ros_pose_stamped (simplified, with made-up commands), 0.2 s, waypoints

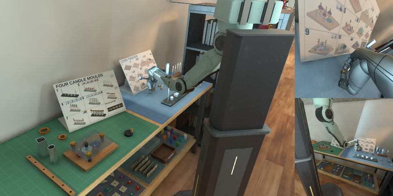R 748 248 12, 0 0 -100, 99 -13 0, 3, tips 22 39 128, 24 69 130, 8 53 80, -13 49 71. Base. Camera -835 509 821, 87 -13 -47, -14 -99 3
pose: {position: {x: 0.7482, y: 0.2480, z: 0.0118}, orientation: {x: -0.750, y: -0.661, z: -0.001, w: 0.000}}
gripper: {position: 0.0028}
thumb: {thumb_x: 0.0221, thumb_y: 0.0389, thumb_z: 0.1281}
index: {index_x: 0.0244, index_y: 0.0691, index_z: 0.1302}
middle: {middle_x: 0.0082, middle_y: 0.0526, middle_z: 0.0799}
ring: {ring_x: -0.0135, ring_y: 0.0493, ring_z: 0.0712}
base: {forward: 0.0000, left: 0.0000, turn_left: 0.000}

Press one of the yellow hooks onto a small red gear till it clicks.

pose: {position: {x: 0.7382, y: 0.2547, z: 0.0326}, orientation: {x: -0.747, y: -0.665, z: -0.001, w: 0.000}}
gripper: {position: 0.0000}
thumb: {thumb_x: 0.0230, thumb_y: 0.0474, thumb_z: 0.1247}
index: {index_x: 0.0254, index_y: 0.0605, index_z: 0.1259}
middle: {middle_x: 0.0082, middle_y: 0.0526, middle_z: 0.0768}
ring: {ring_x: -0.0134, ring_y: 0.0498, ring_z: 0.0692}
base: {forward: -0.0001, left: 0.0000, turn_left: 0.001}
